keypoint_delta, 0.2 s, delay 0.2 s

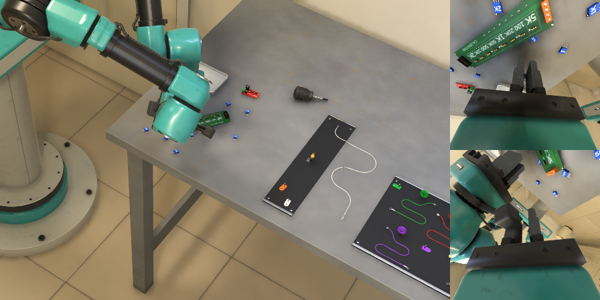R -55 1297 1247, -18 60 78, -22 75 -63, 15. L -13 1377 1348, 1 100 1, -96 1 27, 8. Camera 1416, 5 75 65, 100 -7 0

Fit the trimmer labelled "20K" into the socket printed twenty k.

R527487491492490504499494506 L465478512552498506528493485
